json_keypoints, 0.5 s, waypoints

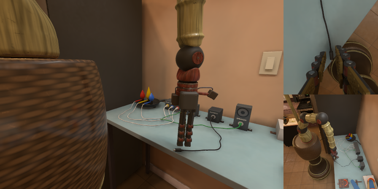R 366 -283 54, 0 0 -100, -89 -45 0, 21. Base. Camera -72 -387 322, 82 52 -24, 54 -84 0
{"arm": {"points": [365.3, -283.5, 174.2, 383.9, -274.3, 54.3, 347.3, -292.6, 54.2]}, "base": [0.0, 0.0, 0.000]}

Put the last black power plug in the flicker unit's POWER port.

{"arm": {"points": [363.6, -282.8, 168.8, 381.7, -273.4, 48.8, 345.2, -292.0, 48.8]}, "base": [-0.1, 0.0, 0.000]}
